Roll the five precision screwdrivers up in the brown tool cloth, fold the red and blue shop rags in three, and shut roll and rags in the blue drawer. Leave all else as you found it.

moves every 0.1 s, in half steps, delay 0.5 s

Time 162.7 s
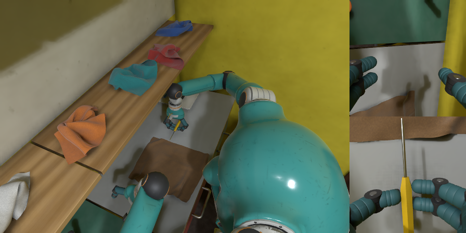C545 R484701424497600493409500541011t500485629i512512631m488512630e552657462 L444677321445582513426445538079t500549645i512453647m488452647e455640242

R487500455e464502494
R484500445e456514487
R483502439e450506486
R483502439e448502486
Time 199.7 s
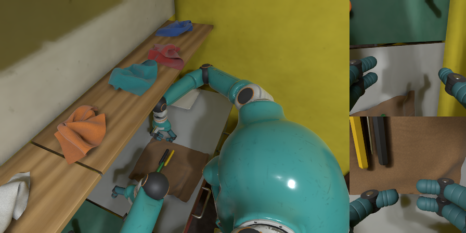C545 R470701412500600500408500540020t500481630i512518630m488518631e525644459 L444677321445582513426445538079t500549645i512453647m488452647e456640242

R509500599500498500500
R509500597500496500500
R509502597
R509500597502498500500
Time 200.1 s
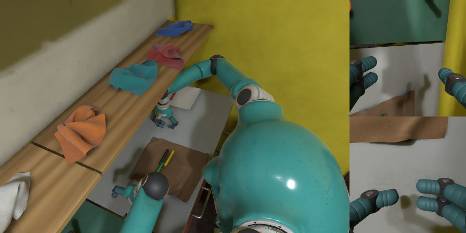C545 R472701432500600500408500538020t500481630i512518630m488518631e537636465 L443677321445582513426445538079t500549645i512453647m488452647e455640242

R509500599502498500500
R509500597
R511502597500498500500
R513504597
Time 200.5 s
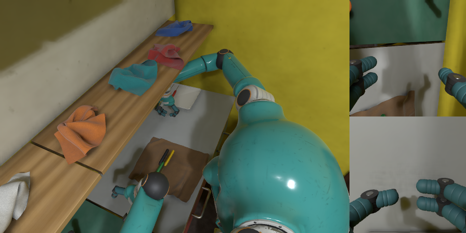C545 R474701453500600499407500536020t500481630i512518630m488518631e546631467 L443677321445582513426445538079t500549645i512453647m488452647e455640242

R515506596502498500500
R518506590
R517504574
R512502551e492500499
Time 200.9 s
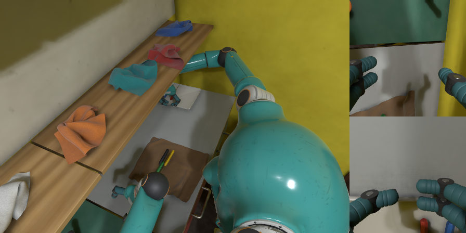C545 R476701474500600500406500535020t500481630i512518630m488518631e549629468 L444677321445582513426445538079t500549645i512453647m488452647e455640242

R504502525
R500500510
hold
hold
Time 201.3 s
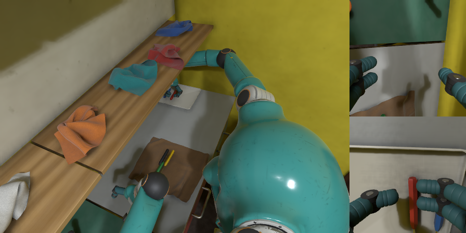C545 R480702494500600500406500534020t500481630i512518630m488518631e549630468 L444677321445582513426445538079t500549645i512453647m488452647e455640242

R498508502
R497518506
R497522506
R498520502
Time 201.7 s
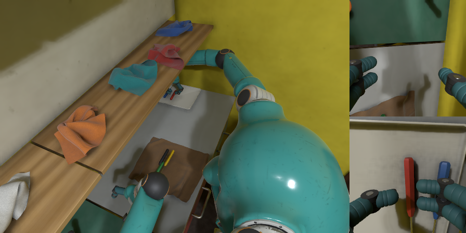C545 R481702499500600500406500534020t500481630i512518630m488518631e547631467 L443677321445583513426445538079t500549645i512453647m488452647e455640242

R503514496
R509506495
R511502496
R511504494
R513504494
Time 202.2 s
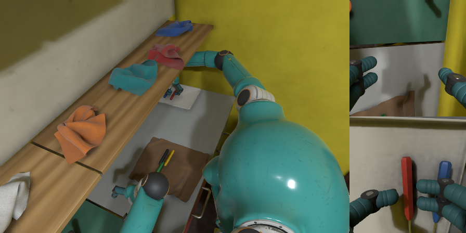C545 R480705499500600500406500534020t500481630i512518630m488518631e546632467 L444677321445583513426445538079t500549645i512453647m488452647e455640242

R513502494
R511502496
R509504495
R502506498
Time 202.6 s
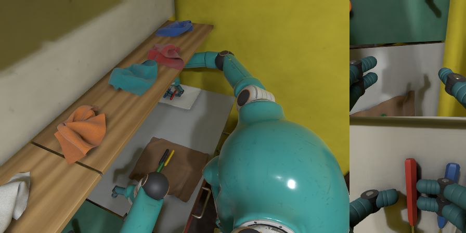C545 R482707499500600500406500534020t500481630i512518630m488518631e547633467 L444677321445582513426445538079t500549645i512453647m488452647e455640242

R496506501
Rm500501500
hold
hold
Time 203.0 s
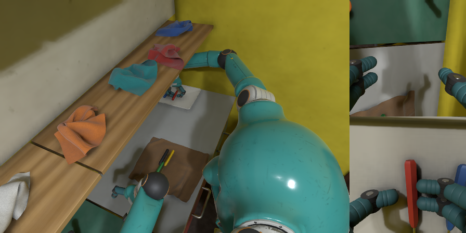C545 R484708498500600500406500534020t500481630i512518630m488518631e550631468 L444677321445582513426445538079t500549645i512453647m488452647e455640242

hold
Rt500505500i500495500m500495500
hold
Ri500495500m500495500
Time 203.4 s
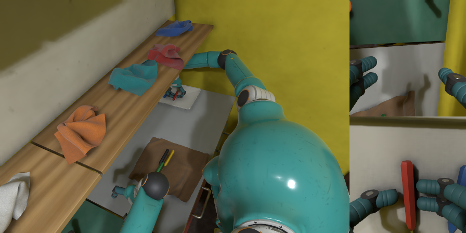C545 R484709498500600500406500534020t500481629i512518630m488518631e550632468 L443677321445583513426445538079t500549645i512453647m488452647e455640242

Rt500503500i500495500m500495500
R500502502t500499500i500499500m500499500
R500502502t500501499i500499499m500499499
Rt500502498i500499498m500499498
Rt500503498i500497499m500497499
hold
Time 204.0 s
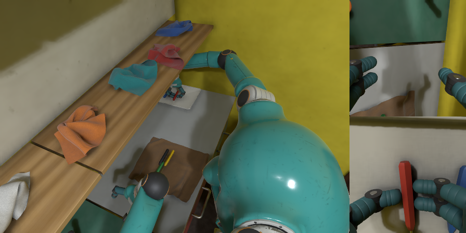C545 R484709497500600500406500534012t500485630i512513631m488514631e550632468 L444677321445582513426445538079t500549645i512453647m488452647e455640242

hold
hold
hold
R500502500
hold
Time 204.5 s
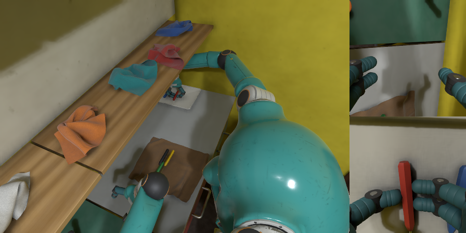C545 R484709498500600500406500534010t500485629i512512630m488513630e550632468 L444677321445583513426445538079t500549645i512453647m488452647e455640242

hold
R500494500
R500488500
R498482500
R498482500
R500482500
R502484500
R500484500
R500486500
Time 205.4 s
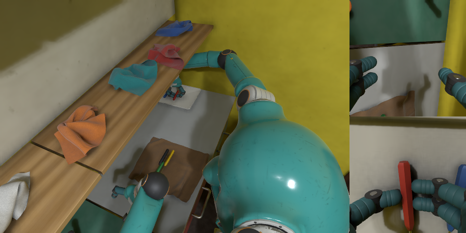C545 R484708498500600500406500534010t500485629i512512631m488513631e550631468 L444677321445583513426445538079t500549645i512453647m488452647e455640242

R500490500
hold
hold
hold
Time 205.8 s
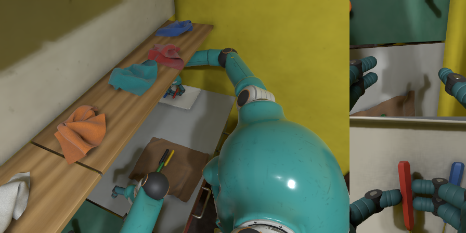C545 R484704498500600500406500534010t500485629i512512631m488513631e551630468 L443677321445582513426445538079t500549645i512453647m488452647e455640242

R497500483500502500500
R492500462500504500500
R487498441500506500500
R485496429500508500500
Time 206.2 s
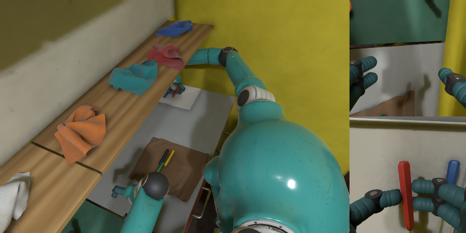C545 R484702498500600500406500534010t500485629i512512631m488513631e551629468 L444677321445582513426445538079t500549645i512453647m488452647e455640242

R484496423498508500500
R482496422498508500500
R482498422
R484498421e492496499
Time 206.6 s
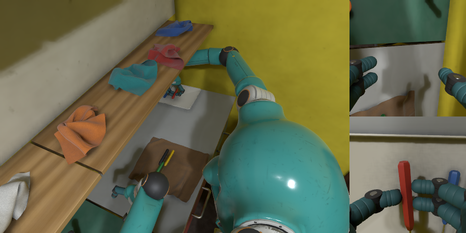C545 R483702492500600500407500536010t500485629i512512631m488513631e551628468 L444677321445582513426445538079t500549645i512453647m488452647e455640242

R486500421
R486498423
R488502421
R486498421
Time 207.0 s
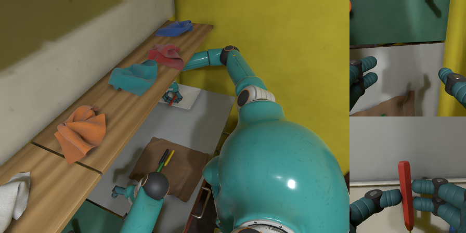C545 R479701476500600500409500541010t500485629i512512631m488513631e552627468 L444677321445582513426445538079t500549645i512453647m488452647e455640242

R486500421
R486500421
R486500423
R486500423t500503500i500497498
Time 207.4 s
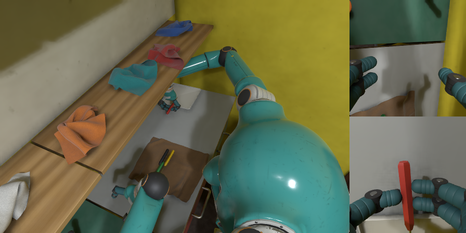C545 R476701459500600500409500541010t500485629i512512631m488513631e549628468 L444677321445583513426445538079t500549645i512453647m488452647e456640242

R486500423
R486500421
R486500423
R486500421
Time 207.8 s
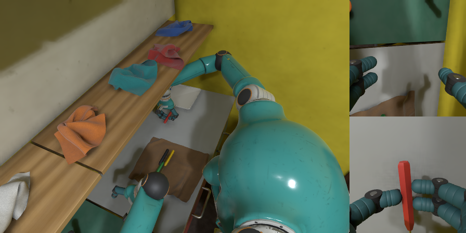C545 R473701442500600500409500541010t500485629i512512631m488513631e544632467 L444677321445582513426445538079t500549645i512453647m488452647e456640242

R486498423
R486498423
R486500423
R486500421e443518467
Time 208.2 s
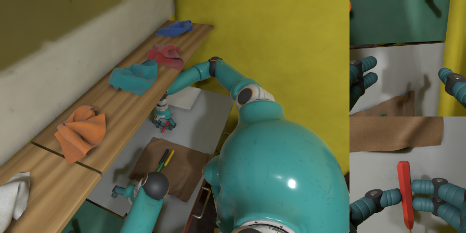C545 R470701425500600500409500541010t500485630i512512630m488513631e536638464 L444677321445582513426445538079t500549645i512453647m488452647e456640242

R486500423
R486500423
R484500423
R480502422
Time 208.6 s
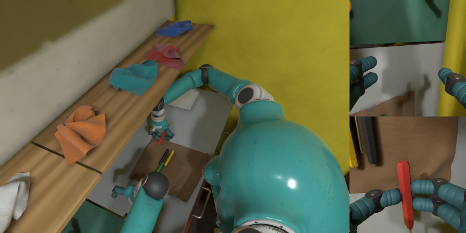C545 R467701409500600500409500541010t500485630i512512630m488513631e525644459 L444677321445582513426445538079t500549645i512453647m488452647e456640242

R480506424
R479506428
R483506443
R488504460
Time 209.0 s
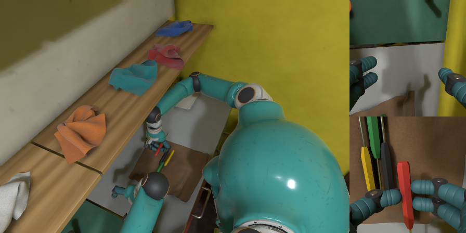C545 R464701392500600500409499541010t500485630i512512630m488513631e513648451 L444677321445582513426445538079t500549645i512453647m488452647e455640242

R495502479
R499500494t500504498i500498500m500497499
hold
hold
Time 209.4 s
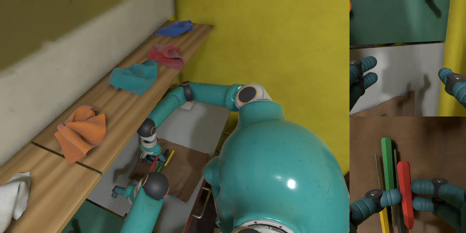C545 R460702376500600500409500541010t500485630i512512630m488513631e501652439 L443677321445582513426445538079t500549645i512453647m488452647e455640242

R500506500498502500500
R500512500500504498500
R500514500500504498500
R500514500500504500500
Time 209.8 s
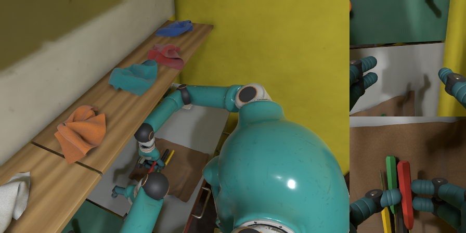C545 R458702372500600500409499541010t500485630i512512630m488512631e498653435 L444677321445582513426445538079t500549645i512453647m488452647e455640242

R500514500
R500512500500504500500
R500508500
hold
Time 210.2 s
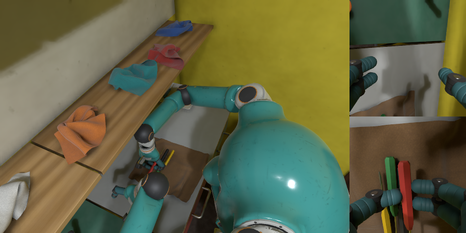C545 R459704372500600500410500543010t500485630i512512631m488512631e498654435 L444677321445582513426445538079t500549645i512453647m488452647e455640242

hold
hold
Rt500502498i500499499m500499499
R498500502t500499500i500499500m500499500
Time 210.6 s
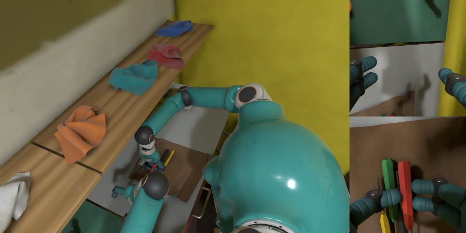C545 R458706372500600500411500545010t500485630i512512631m488512631e499655434 L444677321445582513426445538079t500549645i512453647m488452647e455640242

R498498502t500498500i500502500m500502500
R498498502t500497500i500503500m500503500
Rt500496500i500505500m500504500
R498500502i500505500m500504500
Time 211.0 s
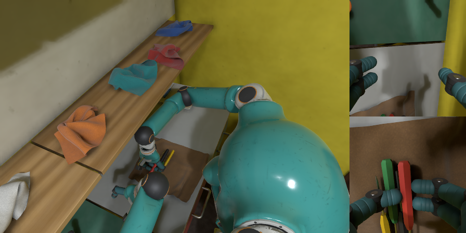C545 R458707372500600500411500545010t500485630i512512631m488512631e499656434 L444677321445582513426445538079t500549645i512453647m488452647e455640242

Rt500499500
hold
hold
hold
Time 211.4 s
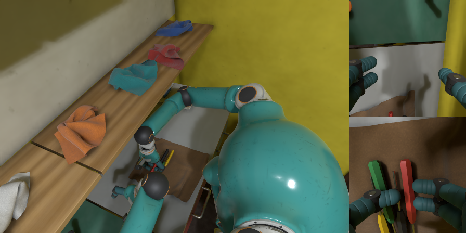C545 R458706372500600500411500545014t500483630i512514631m488514631e499655434 L444677321445582513426445538079t500549645i512453647m488452647e455640242

R500486500
R500472500
R500466500
R500470500
R500482500
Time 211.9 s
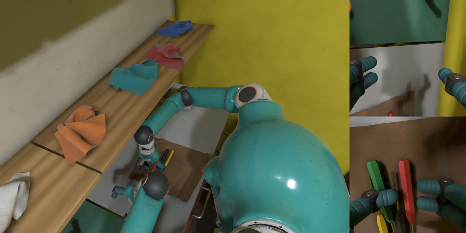C545 R458706373500600500411500545020t500481630i512518631m488518631e499655434 L444677321445582513426445538079t500549645i512453647m488452647e455640242

R500494500
hold
hold
R507498519500498500500t500493500i500507500m500508500
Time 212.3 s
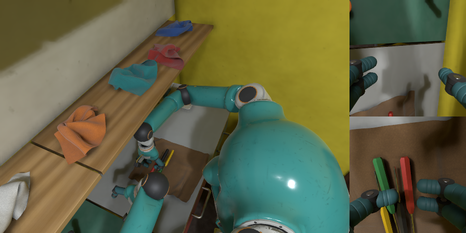C545 R458701372500600500411500545020t500481630i512518631m488518631e498653435 L444677321445582513426445538079t500549645i512453647m488452647e455640242

R515498543t500485501i500515502m500516502
R524498569500496500500t500483507i500523513m500523513
R527498583500494500500t500474515i500521514m500521514e557478564
R528498590t500475513i500520510m500520510
R526498589500498500500i500512504
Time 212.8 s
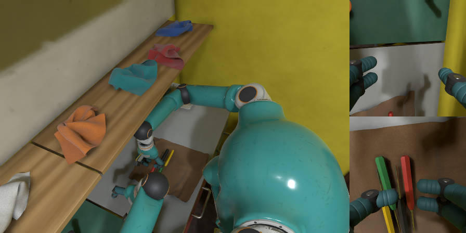C545 R458699373500600500411500545021t500481630i512519631m488518631e498652435 L443677321445582513426445538079t500549645i512453647m488452647e455640242

R522500591500498500500i500510502m500510502
R517500594
R517502594
R517502594
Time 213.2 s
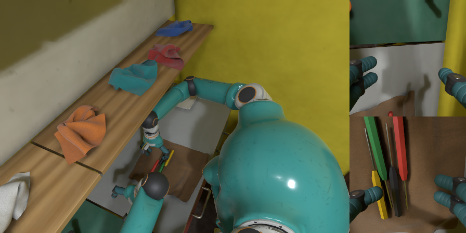C545 R463699388500600500409500542071t500456642i512543644m488543644e506650445 L444677321445582513426445538079t500549645i512453647m488452647e455640242

R516500592
R516500594
R516500592
R516500592
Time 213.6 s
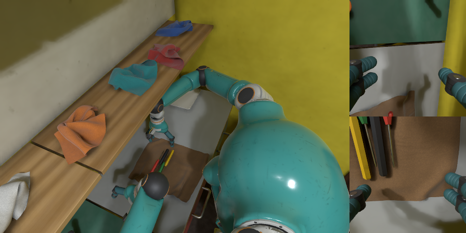C545 R467699408500600500409500542095t500443646i512555647m488556647e521644457 L443677321445582513426445538079t500549645i512453647m488452647e456640242

R516502592
R516502594e543464511
R516500594
R516500594502500500500
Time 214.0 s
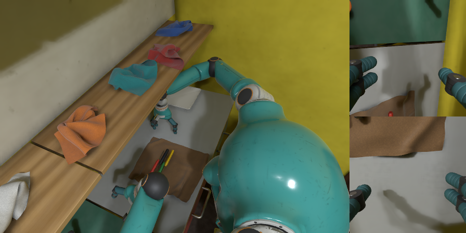C545 R471699428500600500409500542096t500443646i512556647m488556647e535638464 L444677321445582513426445538079t500549645i512453647m488452647e456640242

R516502594
R513502595
R511504595
R512504593
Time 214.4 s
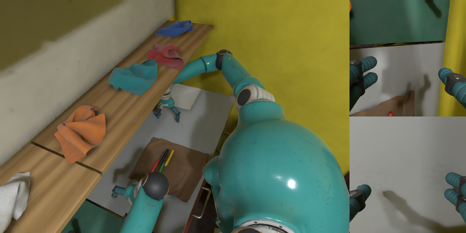C545 R474699448500600500409500542096t500443646i512556647m488556647e545631467 L444677321445582513426445538079t500549645i512453647m488452647e456640242

R512504593
R509504595
R509506595
R510506591
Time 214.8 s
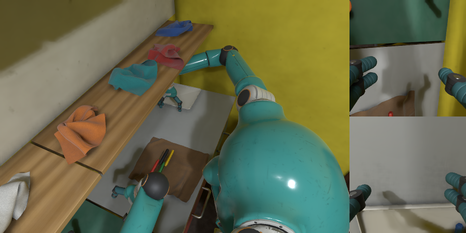C545 R478699468500600500409500541096t500443646i512556647m488556647e551627468 L444677321445582513426445538079t500549645i512453647m488452647e456640242

R509504572
R508502552502500500500
R504502525
hold
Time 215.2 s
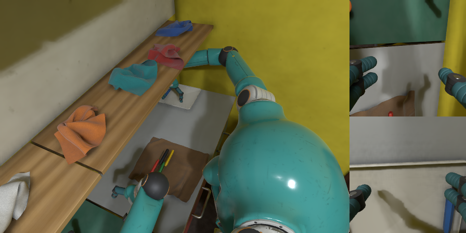C545 R480700488501600499409501542096t500443646i512556647m488556647e551628468 L444677321445582513426445538079t500549645i512453647m488452647e456640242

R498500500
hold
R500500500
R501506504
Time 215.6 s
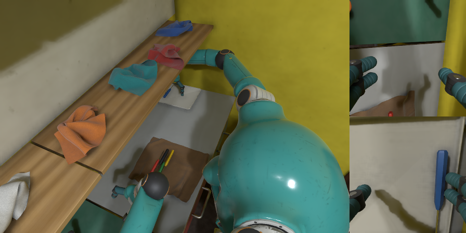C545 R482701502500600499409501542096t500443646i512556647m488556647e547631467 L443677321445582513426445538079t500549645i512453647m488452647e456640242

R501510508
R503510507
R506506499
R513504494
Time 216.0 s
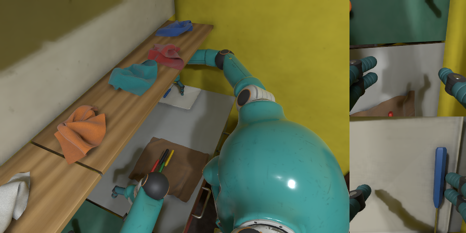C545 R482701502500600500409500541096t500443646i512556647m488556647e547631467 L443677321445582513426445538079t500549645i512453647m488452647e456640242

R518502491
R524502490
R528502488
R531500485e532470503
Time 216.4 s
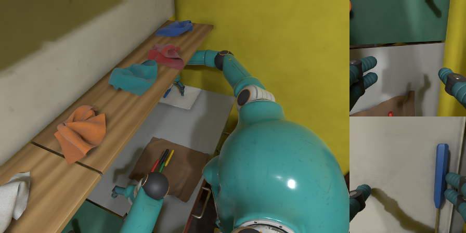C545 R482703503500600500409500541096t500443646i512556647m488556647e546632467 L443677321445583513426445538079t500549645i512453647m488452647e456640242

R531500485
R529500486
R524500490
R515500494
